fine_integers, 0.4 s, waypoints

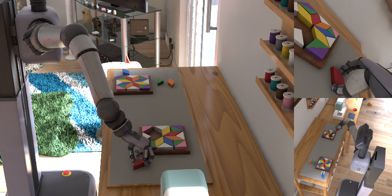R 437 -612 27, 0 0 -100, 96 -28 0, 27, tips 12 18 105, 20 57 106, 5 58 105, -8 34 56. Base. Camera 405 -1820 839, 4 90 -44, 100 -5 -1
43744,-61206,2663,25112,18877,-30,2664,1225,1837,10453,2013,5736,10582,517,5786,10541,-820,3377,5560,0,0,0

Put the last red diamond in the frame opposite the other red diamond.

43722,-61203,2716,25112,18879,-31,1107,1316,2605,10372,1918,5280,10494,519,5477,10455,-820,3377,5260,0,-16,0
